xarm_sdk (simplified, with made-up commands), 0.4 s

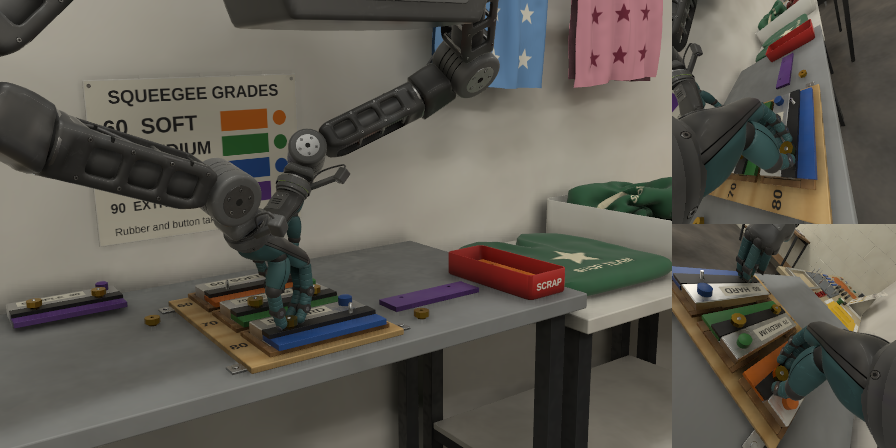R 281 -35 900, 1 0 -100, -32 95 0, 30, tips 15 25 124, 24 70 126, 7 70 126, -10 40 66. L 60 85 900, 0 1 -100, -38 92 1, 17, tips 15 -30 124, 24 -63 125, 6 -61 124, -10 -42 56. Base. Camera -773 578 1236, 80 -56 -21, -58 -82 -3
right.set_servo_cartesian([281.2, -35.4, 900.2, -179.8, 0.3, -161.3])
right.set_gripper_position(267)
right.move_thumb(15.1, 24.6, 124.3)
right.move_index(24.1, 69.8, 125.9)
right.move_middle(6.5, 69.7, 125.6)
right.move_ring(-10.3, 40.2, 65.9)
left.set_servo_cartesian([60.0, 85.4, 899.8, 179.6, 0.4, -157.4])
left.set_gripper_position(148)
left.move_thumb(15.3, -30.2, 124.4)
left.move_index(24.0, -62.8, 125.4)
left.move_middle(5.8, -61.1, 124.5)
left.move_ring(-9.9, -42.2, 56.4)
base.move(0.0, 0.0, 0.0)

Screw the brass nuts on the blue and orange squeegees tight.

right.set_servo_cartesian([280.8, -35.3, 900.6, -180.2, 0.0, -124.6])
right.set_gripper_position(172)
right.move_thumb(15.1, 29.6, 124.3)
right.move_index(24.1, 62.8, 125.9)
right.move_middle(6.5, 63.6, 125.6)
right.move_ring(-10.4, 40.2, 66.1)
left.set_servo_cartesian([59.6, 84.4, 899.9, 180.0, -0.1, -193.8])
left.set_gripper_position(15)
left.move_thumb(16.6, -41.6, 121.3)
left.move_index(22.9, -56.9, 123.9)
left.move_middle(5.8, -58.5, 123.9)
left.move_ring(-9.9, -42.7, 55.9)
